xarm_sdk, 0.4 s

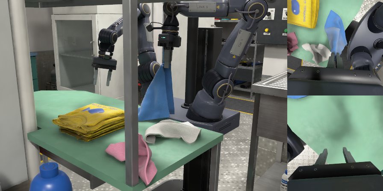R 323 -277 962, 15 -9 -98, 85 -50 18, 51. L 275 90 1082, 11 2 -99, -96 -24 -11, 4. Base. Camera 1203 827 1267, -71 -66 -26, -68 73 0
right.set_servo_cartesian([322.6, -276.5, 962.1, 169.9, 0.2, 59.7])
right.set_gripper_position(392)
left.set_servo_cartesian([274.7, 89.8, 1081.7, -173.8, -0.5, -76.0])
left.set_gripper_position(34)
base.move(0.0, 0.0, 0.0)

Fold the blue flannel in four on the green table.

right.set_servo_cartesian([322.5, -276.4, 962.1, 169.8, 0.2, 59.7])
left.set_servo_cartesian([272.9, 102.7, 1153.0, -170.6, 0.2, -88.0])
left.set_gripper_position(0)
base.move(0.2, 0.3, 0.0)
